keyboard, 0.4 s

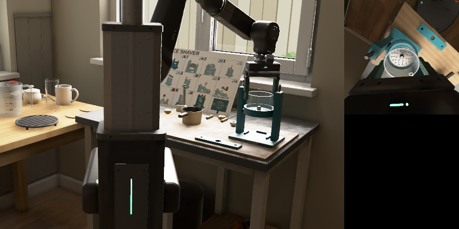R 323 326 1455, 0 100 0, -99 0 -11, 91. Base. Camera 505, 1 27 96, 100 -3 0

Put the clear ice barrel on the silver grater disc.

> f1 w1 z13
